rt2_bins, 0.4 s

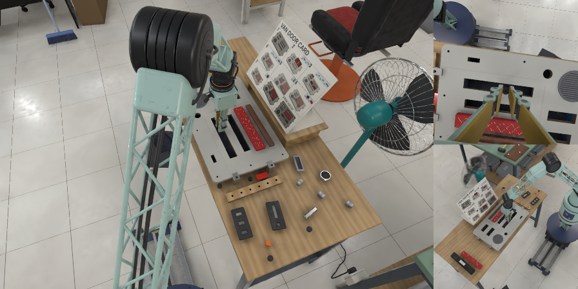R 670 -464 102, 0 0 -100, 100 0 0, 18. Base. Camera -21 -177 1036, 53 -21 -82, -36 -93 0

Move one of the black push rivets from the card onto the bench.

0 128 128 128 128 128 128 243 145 128 128
